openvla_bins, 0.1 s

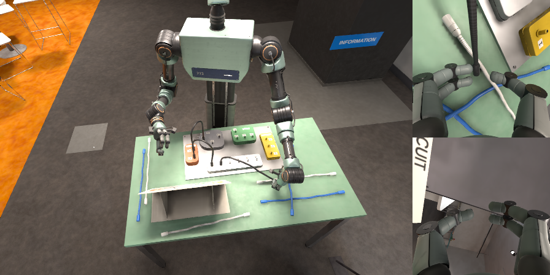R -180 56 943, 28 75 -60, 35 -66 -67, 23, tips 0 -20 129, 12 19 131, -12 20 131. L 394 227 1243, -2 23 97, 46 -86 21, 27, tips 0 22 130, 12 -21 131, -12 -22 131. Base. Camera 1188, -4 -62 -78

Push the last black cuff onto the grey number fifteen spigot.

128 128 128 128 128 128 46 128 128 128 128 128 128 128 128 128 128 131 133 128 128 128 54 128 128 128 128 128 128 128 128 128 128 128 128
